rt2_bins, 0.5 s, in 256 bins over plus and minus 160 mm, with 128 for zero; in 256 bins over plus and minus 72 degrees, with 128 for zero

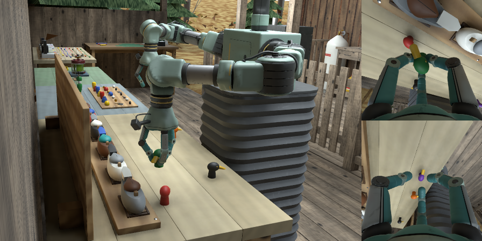R 340 -360 184, 0 0 -100, -99 13 0, 34, tips 0 -31 145, 18 11 143, -19 11 143. L 522 332 116, 1 -1 -100, 84 -54 1, 17, tips 0 17 146, 14 -8 146, -14 -8 146. Base. Camera 829 1241 507, -36 -89 -28, -93 36 4

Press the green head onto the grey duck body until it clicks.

0 128 128 128 128 128 128 171 128 126 130 137 133 132 120 132 132 178 180 128 127 127 177 251 128 128 128 128 128 128 128 128 128 128 128 128
